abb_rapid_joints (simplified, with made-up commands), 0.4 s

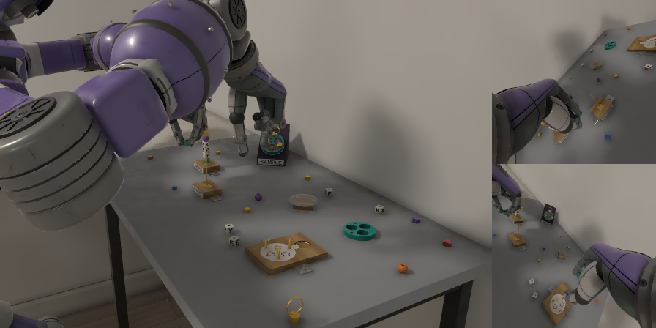R joints 115 85 -56 124 92 -75 17, 451 -296 991, 0 0 -100, 92 39 0, 22, tips 15 21 124, 15 73 125, 6 43 74, -10 40 66. L joints 123 39 -82 129 60 -83 69, 466 32 908, 0 0 -100, -93 36 0, 5, tips 15 -34 125, 24 -53 126, 6 -55 125, -11 -42 56. Torso joints 304. Base. Camera 98 -922 1214, 45 83 -34, 88 -47 0
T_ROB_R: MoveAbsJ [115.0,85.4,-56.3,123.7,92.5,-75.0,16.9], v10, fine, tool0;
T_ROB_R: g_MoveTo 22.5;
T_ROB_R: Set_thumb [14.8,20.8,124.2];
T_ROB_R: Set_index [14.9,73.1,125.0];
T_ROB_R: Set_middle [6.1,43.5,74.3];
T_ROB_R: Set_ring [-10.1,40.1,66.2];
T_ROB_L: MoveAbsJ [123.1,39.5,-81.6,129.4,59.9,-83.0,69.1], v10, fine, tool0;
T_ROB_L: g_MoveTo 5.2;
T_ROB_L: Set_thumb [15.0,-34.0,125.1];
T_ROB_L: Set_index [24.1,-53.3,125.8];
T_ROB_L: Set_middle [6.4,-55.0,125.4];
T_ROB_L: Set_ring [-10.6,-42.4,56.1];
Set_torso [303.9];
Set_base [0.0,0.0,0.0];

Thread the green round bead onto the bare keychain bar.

T_ROB_R: MoveAbsJ [115.0,85.4,-56.2,123.7,92.5,-75.0,17.0], v10, fine, tool0;
T_ROB_R: g_MoveTo 22.8;
T_ROB_R: Set_thumb [14.4,20.5,124.2];
T_ROB_R: Set_index [14.7,73.2,125.0];
T_ROB_R: Set_middle [6.0,43.5,74.5];
T_ROB_R: Set_ring [-10.1,40.2,66.7];
T_ROB_L: MoveAbsJ [125.8,25.1,-82.3,120.8,58.4,-93.2,83.6], v150, fine, tool0;
T_ROB_L: g_MoveTo 0.0;
T_ROB_L: Set_thumb [16.0,-44.4,121.7];
T_ROB_L: Set_index [22.5,-47.9,124.1];
T_ROB_L: Set_middle [6.2,-50.7,123.5];
T_ROB_L: Set_ring [-10.2,-42.1,56.7];
Set_base [-0.1,0.0,0.0];
